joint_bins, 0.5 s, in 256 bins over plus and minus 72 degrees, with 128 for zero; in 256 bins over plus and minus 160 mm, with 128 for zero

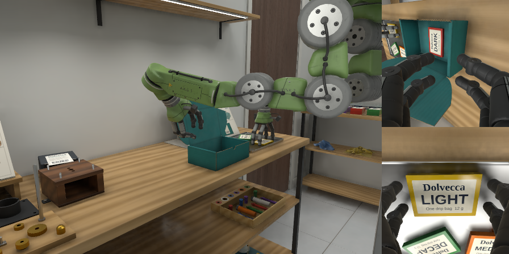R joints 17 -5 62 44 45 -126 -63, 514 -330 20, 0 0 -100, -1 100 0, 116, tips 19 -67 147, 18 66 147, -18 66 147, -18 -66 147. L joints 20 -7 87 22 101 -148 -37, 513 192 160, 0 -64 -77, 0 77 -64, 30, tips 18 23 147, 18 -23 147, -18 -23 147, -18 23 147. Torso joints 713. Base. Camera -161 911 377, 68 -71 -20, -73 -69 -1

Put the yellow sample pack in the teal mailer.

128 127 128 128 127 129 129 208 128 135 128 128 121 128 128 121 128 128 135 128 128 128 128 128 128 128 128 60 128 128 128 128 128 128 128 128 128 128 128 128 128 128 128 128
